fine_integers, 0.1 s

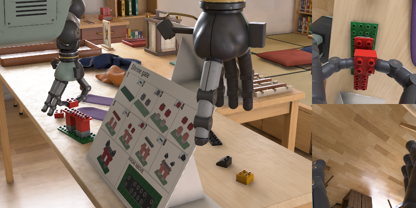R 202 -503 1114, 1 -1 -100, 82 58 0, 126, tips 0 -75 145, 23 74 147, 0 74 147, -23 74 147. L 269 336 871, -1 3 -100, 99 17 0, 26, tips 0 23 128, 23 -83 144, 0 -20 130, -23 -86 142. Base. Camera -175 -981 1336, 47 82 -32, 87 -50 -1
20232,-50348,111449,14399,27796,-11,12610,0,-7533,14508,2303,7365,14673,0,7364,14674,-2303,7364,14674,26938,33600,87056,-20131,-23829,-243,2563,0,2347,12824,2303,-8297,14370,0,-1986,12952,-2303,-8622,14166,0,0,0

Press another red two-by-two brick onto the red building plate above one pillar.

20194,-50335,111465,14402,27796,2,12610,0,-7528,14510,2303,7361,14675,0,7360,14675,-2303,7360,14675,26828,33396,86656,-20045,-23880,-169,1065,0,1173,12280,2303,-8787,14011,0,-159,12042,-2303,-8657,14176,-1,3,-2
